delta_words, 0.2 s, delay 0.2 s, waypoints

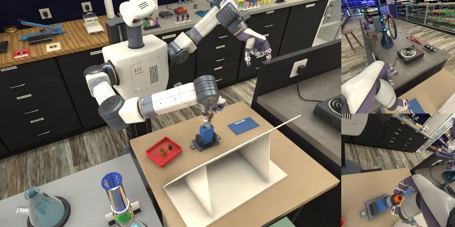R 122 597 688, -1 100 -1, 43 1 90, 28, tips 15 23 124, 24 66 125, 6 66 125, -10 40 66, -21 40 59. L 341 454 863, 13 87 -48, -97 0 -26, 48, tips 16 -4 124, 15 -89 125, 6 -43 74, -10 -40 66, -21 -39 60. Base. Camera 743, -3 64 77, 100 4 0

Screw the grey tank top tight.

R near 1 cw 48 tipright 1 close 19t501516497i499495498m500491497r500500496l500500498 L left 1 tipaway 0 open 1t500500500i500500500m500500500r500500499l500499498 B500500500
